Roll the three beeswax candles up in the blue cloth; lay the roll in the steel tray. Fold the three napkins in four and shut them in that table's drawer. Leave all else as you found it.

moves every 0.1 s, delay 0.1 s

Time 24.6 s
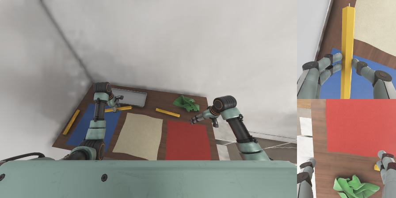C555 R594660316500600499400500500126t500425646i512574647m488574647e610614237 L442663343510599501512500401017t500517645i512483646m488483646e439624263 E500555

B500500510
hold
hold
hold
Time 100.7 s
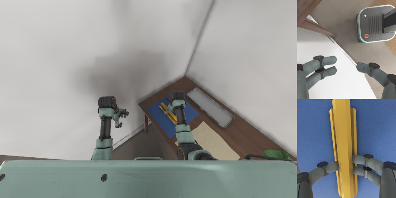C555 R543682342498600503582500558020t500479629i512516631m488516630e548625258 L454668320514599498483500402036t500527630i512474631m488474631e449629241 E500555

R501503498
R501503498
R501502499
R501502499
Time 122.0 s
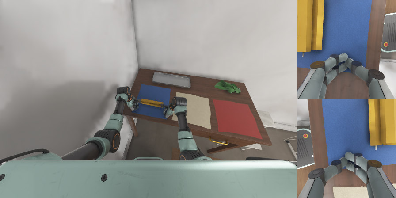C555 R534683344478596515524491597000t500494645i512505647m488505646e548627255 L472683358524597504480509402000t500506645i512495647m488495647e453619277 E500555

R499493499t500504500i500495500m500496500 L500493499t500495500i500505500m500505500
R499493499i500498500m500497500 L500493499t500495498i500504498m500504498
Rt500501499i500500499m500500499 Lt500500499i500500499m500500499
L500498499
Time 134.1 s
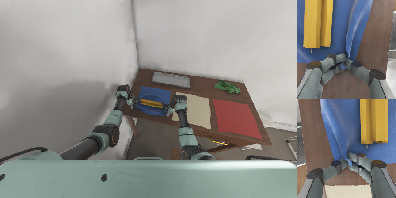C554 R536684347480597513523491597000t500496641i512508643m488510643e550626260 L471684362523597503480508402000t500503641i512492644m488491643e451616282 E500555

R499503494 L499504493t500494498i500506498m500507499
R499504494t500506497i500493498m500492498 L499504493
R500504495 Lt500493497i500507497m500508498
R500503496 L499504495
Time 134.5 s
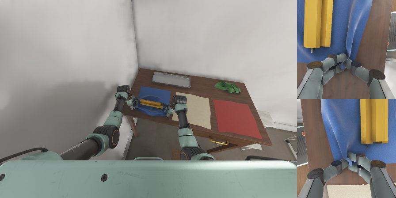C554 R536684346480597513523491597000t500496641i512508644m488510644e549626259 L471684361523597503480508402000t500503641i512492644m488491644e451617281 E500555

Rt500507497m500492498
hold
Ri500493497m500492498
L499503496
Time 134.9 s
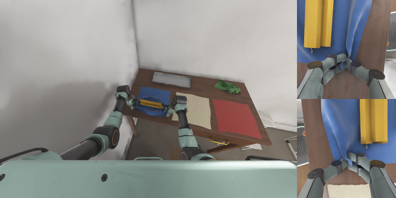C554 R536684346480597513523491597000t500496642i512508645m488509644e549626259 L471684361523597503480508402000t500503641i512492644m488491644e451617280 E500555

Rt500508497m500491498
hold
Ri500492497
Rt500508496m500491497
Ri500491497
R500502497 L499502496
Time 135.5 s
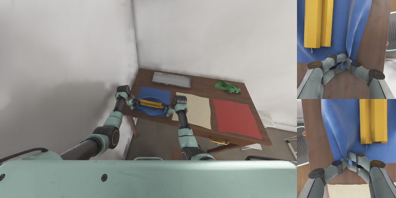C554 R536684346480597513523491597000t500497642i512508645m488509645e549626259 L471684361523597503480508402000t500503641i512492644m488491644e451617281 E500555

R500500497498500501500t500509496m500490497 L500499497498500500500
R500497498i500491496 L500496498t500493497
R500494500498500501500 L501493499498500500500
R500492502498500501500 L501492500t500495498i500506498m500505498
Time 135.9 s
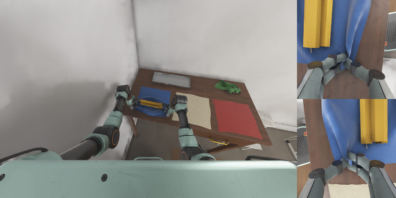C555 R536683345480597511523494597000t500496643i512508645m488508645e550626259 L471683360523597501480506402000t500503642i512492645m488492644e451616281 E500555

R500491502498500501500t500505498i500494498m500494498 L501492500499501500500t500500501i500502500m500502500
R500492502498500500500t500502499i500497499m500497499 L501492501498501500500m500501500
R501492503 L502492503m500502500
R501492505499499500500 L502492505499500501500t500499500i500503499
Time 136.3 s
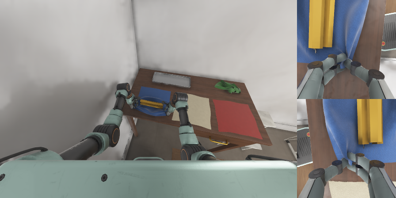C555 R536680347479597508523497597000t500496643i512508646m488508646e550625262 L471680361523597498479503402000t500504643i512491645m488492645e452614283 E500555

R501492507498499500500 L502492505499500501500m500503499
R501493507t500503499 L503492506499500501500
R501494507499500499500 L503494507499501501500t500498499
R501494508499500499500 L503494508499501501500
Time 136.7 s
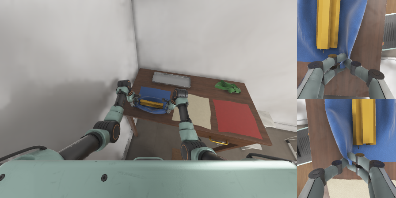C555 R537677350479598506522499597000t500496643i512508646m488508646e551623267 L473677364521598497479501402000t500504643i512492645m488492645e453611287 E500555

R501494509i500496499 L502494508499500501500
R502495509499500500500 L503495509
R502496510499500499500 L503496510500500501500
R501497510499500499500m500496499 L503496509
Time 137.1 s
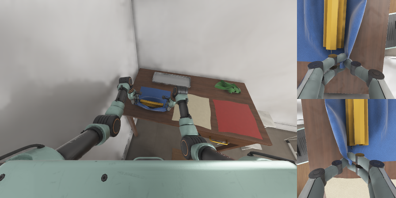C555 R537675354480598504522500597000t500496644i512508646m488508646e551621273 L474675368520598495478500402000t500504643i512492645m488492645e453606293 E500555

R501497508 L502496508500500501500
R501497505 L501497504
hold
L500499498500500500500
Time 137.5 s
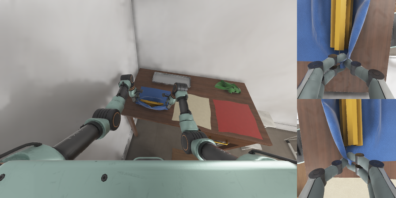C555 R538675357481598503522501597000t500495644i512508646m488508646e552620275 L475675371519598495478499402000t500504643i512492645m488492645e453603296 E500555

hold
hold
R502498500 L499498500
R503496500500500499500 L498496502501500500500
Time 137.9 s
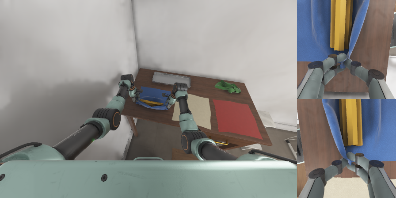C555 R538675358481598504522501597000t500495644i512508646m488508646e552620276 L475675372519598495478499402000t500504643i512492645m488492645e453602297 E500555

R505495500 L497495502502500500500
R505495501500499499500 L496495502503500500500
R504496501500499499500 L497496502
R504497502500500498500 L499497503502499500500
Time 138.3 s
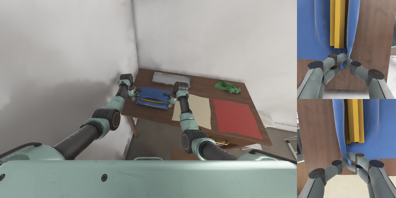C555 R540673358482598503521501598000t500495644i512508646m488507646e553619277 L473673373519598498478502402000t500504643i512492645m488492645e453603296 E500555

R503499503 L500498504502499500500
R501499505i500496498 L501500504502500500500
R502499507 L501500506
R502500508500500499500 L502499507502500500500
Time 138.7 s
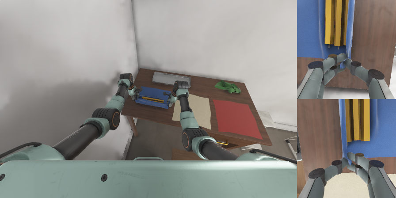C555 R541673360484599503522500598000t500495644i512508646m488507646e553618279 L474673375519598500479504402000t500504643i512492645m488492645e453601298 E500555

R502501508 L502499508
R502500508 L502500508
R502500506 L501500506501500501500
R501500505 L500500504
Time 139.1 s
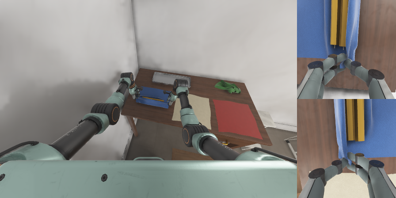C555 R542674364484599503522501598000t500495644i512507646m488508646e554615283 L475674380519598502479506402000t500504643i512492645m488492645e453595302 E500555

R501499502 L500498501501500500500
hold
hold
hold
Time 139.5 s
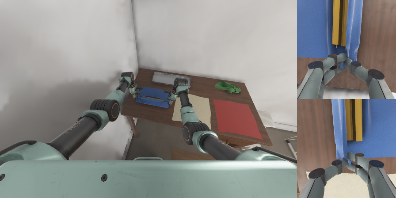C555 R542674365484599503522500598000t500495644i512507646m488508646e554615284 L475674381518598503479507402000t500504643i512492645m488492645e453594303 E500555

L500499498
hold
R499499498 L499498497
R499499497 L499498495 B502500500
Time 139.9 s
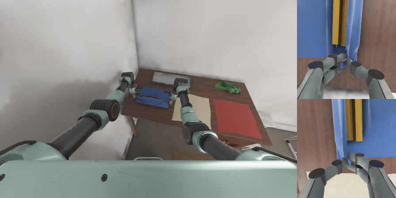C555 R542674365484599503522500598000t500495644i512507646m488508646e554615283 L475674381518598503479507402000t500504643i512492645m488492645e453595303 E500555

R498499494 L498499493 B505499499
R497499492 L497499491500499500500 B507498499
R497500491 L496499490 B509498499
R497499490500499500500 L496499488 B511498498
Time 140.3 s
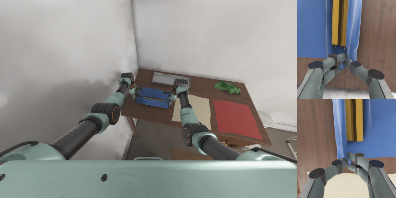C555 R541674363484599503522500598000t500495644i512507646m488508646e553617282 L474674378518598503480507402000t500504643i512492645m488492645e453601299 E500555

R496499487 L495499486 B513497498
R495499486 L494499484 B514497498
R495499485 L495499484 B514497498
R495499485 L495499484500499500500 B514497498
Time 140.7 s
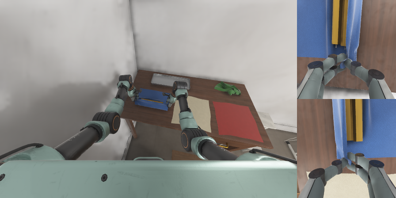C555 R539674358484599503521500598000t500495644i512507646m488508646e551620276 L472674372518598503480507402000t500504643i512492645m488492645e453608291 E500555

R494499484500499500500 L494499483 B515497498
R495499485 L494499484 B515497497
R495499486 L495499485 B514497497
R495500488 L495499487 B512497498
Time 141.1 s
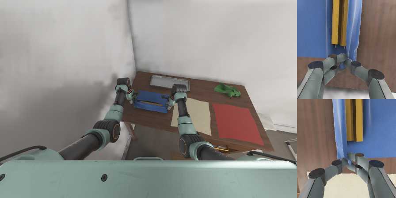C555 R537674351484599503520500598000t500495644i512507646m488508646e548622269 L469674365519598503481507402000t500504643i512492645m488492645e452614283 E500555

R496499488 L496499488 B511497499
R497498489 L497499488500499500500 B509498499
R498499492 L497499491 B507499499
R498499494 L498499494 B505499499
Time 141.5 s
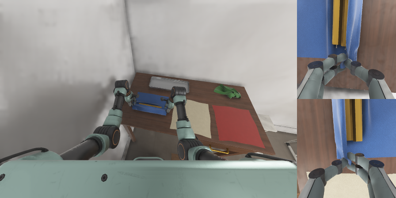C555 R535674347484599503520500598000t500495644i512507646m488508646e546623266 L468674361518598503481507402000t500504643i512492645m488492645e452617279 E500555

L498499496
R500499498500499500500
hold
hold
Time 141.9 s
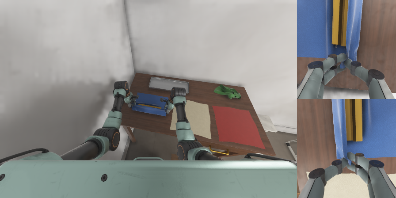C555 R535674346484599503519500598000t500495644i512507646m488508646e546624265 L467674360518598503481507402000t500504643i512492645m488492645e452618278 E500555

hold
hold
R500498501 L500498501499500500500
R501496503499500500500 L501496503498500501500
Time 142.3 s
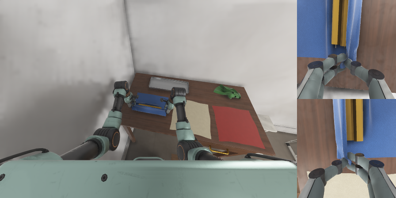C555 R535673347484599503519500598000t500495644i512507646m488508646e546623266 L467674360518598503481506402000t500504643i512492645m488492645e452617279 E500555

R501495504 L501494504497501501500
R501495505499500500500 L502494504497501501500
R501496505498500500500 L501495505497500500500
R501496505 L501496505498500500500
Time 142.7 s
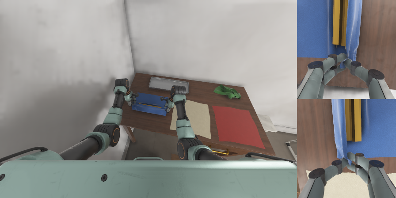C555 R535672349484599500519503598000t500495644i512507646m488508646e547622269 L468672362517598498481501402000t500504643i512492645m488492645e452614284 E500555

R501497505499500500500 L501498505498501501500
R501499505499500500500 L502500505
R501500506499500500500 L502500506499500501500
R501501506499500500500 L502500505
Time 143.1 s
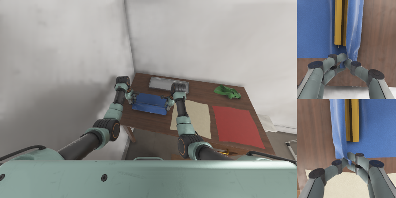C555 R536672352484599498519505598000t500495644i512507646m488508646e548620273 L469672365516599495480498402000t500504643i512492645m488492645e452610289 E500555

R501501506499500500500 L502500506499500501500
R501501506499500500500 L502501505
R501500505499500499500 L502500505
R501500503 L501500503500500500500
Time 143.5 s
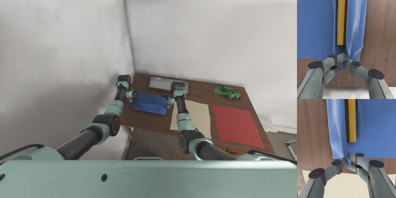C555 R536673354485599497519506598000t500495644i512507646m488508646e549619277 L469673368515599494480497402000t500504643i512492645m488492645e452607292 E500555

R500500501
L500499499
hold
hold
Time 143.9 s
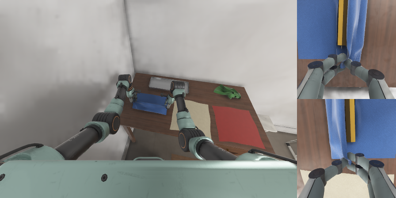C555 R536673355485599496519506598000t500495644i512507646m488508646e549618277 L469673369515599494480497402000t500504643i512492645m488492645e452606293 E500555

R499498494501500502500 L499497494
R498496488502500503500 L498496489
R498495484502500504500 L497496485500500499500
R497494483503500504500 L497495483501500499500
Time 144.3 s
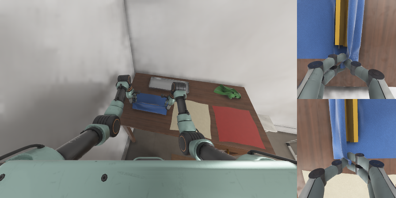C555 R535671350481598499519505598000t500495644i512507646m488507646e549621272 L468672364516599494480497402000t500504643i512492645m488492645e452610289 E500555

R497495483503500504500 L496495483501500499500
R497496483503500505500 L497495483501500498500
R498497484503500505500 L497497484
R498498484503500504500 L497498484500500499500
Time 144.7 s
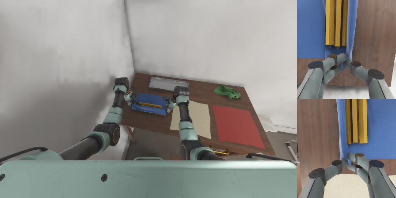C555 R534670344475597503519501598000t500495644i512507646m488507646e550625263 L467670358518598496480499402000t500504643i512492645m488492645e452616281 E500555

R498499484503501503500 L497499485501500499500
R498501485502501503500 L496500485
R497503485502500503500 L496502485501500499500
R497504485502500503500 L497504485501500499500
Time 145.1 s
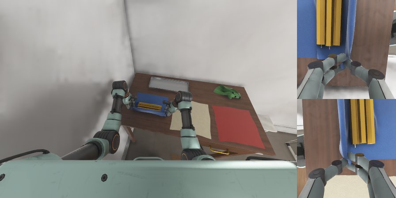C555 R533671338470595507520499598000t500495644i512507646m488507646e550627255 L466671352519598497480501402000t500504643i512492645m488492645e452620274 E500555

R498505486502501503500 L497505486502500499500
R498505487502501502500 L497505487
R498505487502500502500 L498505488501499499500
R498505488502500502500 L498505489502499499500
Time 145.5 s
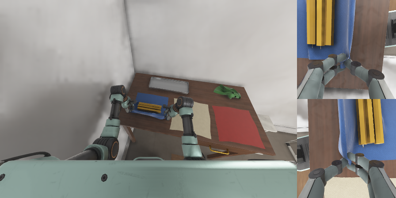C554 R532673333467594511521496598000t500495644i512508646m488507646e551629247 L465673346521598499481504402000t500504643i512492645m488492645e451623267 E500555

R499506490502501502500 L498506490
R499507491 L498507491
R498508492 L498508491
R498507493 L498508492501500500500
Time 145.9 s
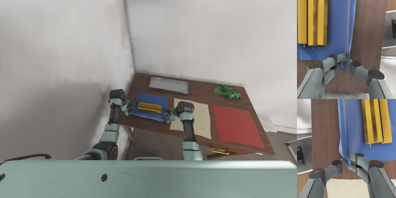C554 R531677329465593513522495598000t500495644i512508646m488507646e551629242 L464677343521598501481505402000t500504643i512492645m488492645e450625263 E500555

R499508493501500501500 L498509493
R499507493 L499508493
R499506493 L500507494
R499505495 L499506495501500500500
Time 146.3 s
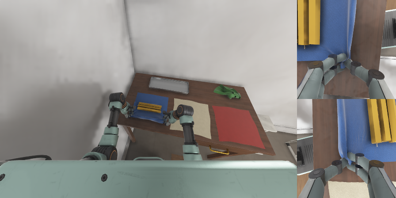C554 R531680326464592513522494597000t500495644i512508646m488507646e551629239 L464681340521598502481506402000t500504643i512492645m488492645e450626260 E500555

R500503497
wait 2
R500499499
Rt500502499i500498499m500498499 Lt500501500i500502499m500501499
Rt500493501i500505500m500505500 Lt500508502i500495501m500495501
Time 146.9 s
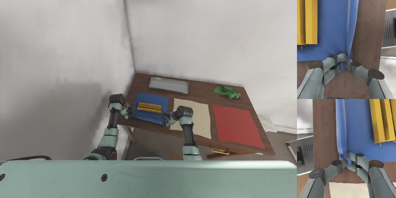C554 R531681326464592513522494597000t500495644i512508646m488508646e551629238 L463681340521598502481506402000t500504643i512492645m488492645e450626259 E500555

Rt500484502i500512501m500513501 Lt500517502i500488501m500488501
Rt500482502i500515501m500515501 Lt500518502i500486501m500486501
Rt500487501 Lt500513501
Ri500506500
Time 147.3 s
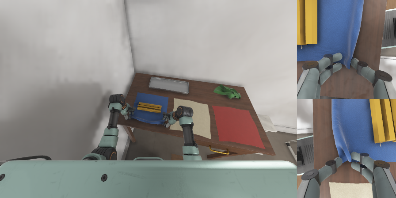C554 R531681326464592513522494597025t500478646i512521647m488521647e551629239 L463681340521598502481506402025t500522645i512479646m488479646e450626259 E500555

hold
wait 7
R500498499t500492500i500508500m500508500 L500498499t500509500i500491500m500491500
R500496500t500485500i500515500m500515500 L500497499t500515500i500485500m500485500
R500494500t500486500 L501494500i500486500
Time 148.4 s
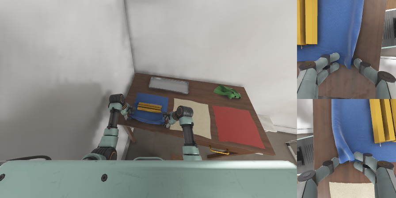C554 R531680326464592513522494597043t500470646i512529647m488529647e551629239 L463681340521598502481506402043t500531646i512471647m488470647e450626259 E500555

R500491500 L501491500
R500489501 L501489501
R500488502 L500488501
R500488502 L500488502
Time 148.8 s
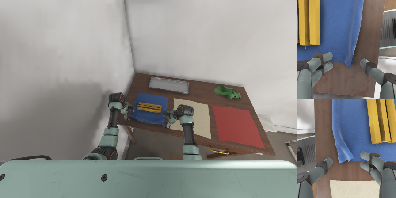C554 R531676327464592513522494597059t500461646i512537647m488537647e550629240 L464677340521598502481506402059t500539645i512462647m488463646e450626260 E500555

R500490503501500500500 L501490502
R501493504500500499500t500492500i500508500m500508500 L501492504t500508500i500492500m500491500
R501494505499500498500t500484500i500517500m500517500 L501494505499500501500t500517500i500483500m500483500
R502495507498500497500t500481500i500519500m500519500 L502495507498500502500t500519500i500481500m500481500
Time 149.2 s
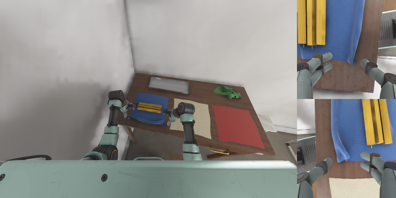C554 R531673329466593513522494597073t500454646i512544647m488544647e549629242 L464673342520598502481506402073t500546646i512455647m488455647e451625262 E500555

R503496510497500496500 L503495510499500502500
R503496513497499496500 L503495513499500502500
R503496515498499496500 L503496515499500502500
R503496515498500496500 L504496515
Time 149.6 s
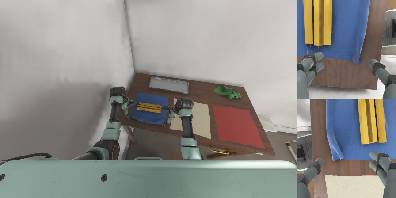C555 R533672334471595509520497598099t500441646i512557647m488557647e548628250 L465672348517598500481503402099t500559646i512442647m488443647e453622269 E500555

R504496515498500497500 L504496515499500501500
R504497515499500497500 L504496515499500502500
R504497514499500497500 L503497515499500502500
R503497513498500497500 L503497513
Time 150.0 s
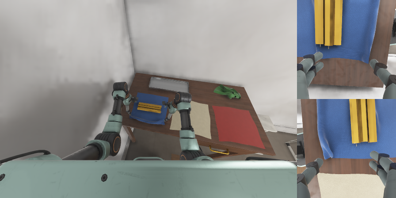C555 R534671340475597507520498598100t500441646i512557647m488558647e549626258 L467671354515599498481501402099t500559646i512442647m488442646e454618277 E500555

R503497511 L502497510500500501500
R502498506500499499500 L501497506
R501498502500499499500 L501498502
hold
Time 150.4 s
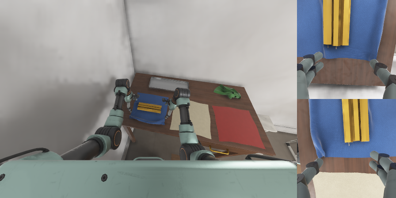C555 R535670344478597505519500598100t500441646i512557647m488558647e549625263 L468670358514599497481500402099t500559646i512442647m488442646e454616280 E500555

hold
hold
hold
B501500500
B509499499
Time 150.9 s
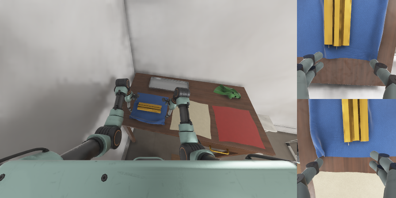C555 R535670345478597505519500598100t500441646i512557647m488558647e549625263 L468670358514599498481500402099t500559646i512442647m488442646e454616280 E500555

B522496496
B536494494
B544493493
L501502505 B544493493
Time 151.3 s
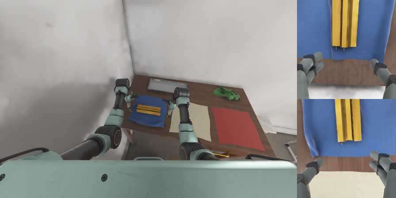C554 R535670346478597505519499598100t500441646i512557647m488558647e550625268 L468670360514599498481501402099t500559646i512442647m488442646e455616285 E500555

B538494493
B526496495
B510499498
hold
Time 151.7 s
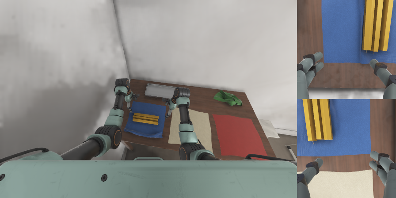C555 R535671343478597504519500598100t500441646i512557647m488558647e548625259 L467671356514599497481500402099t500559646i512442647m488442646e454616277 E500555

hold
hold
hold
hold
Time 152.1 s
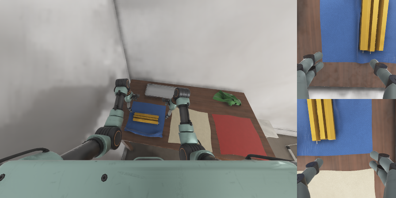C554 R535670345478597505519499598100t500441646i512557647m488558647e549625264 L468670359514599498481501402099t500559646i512442647m488442646e454616282 E500555

hold
hold
hold
hold
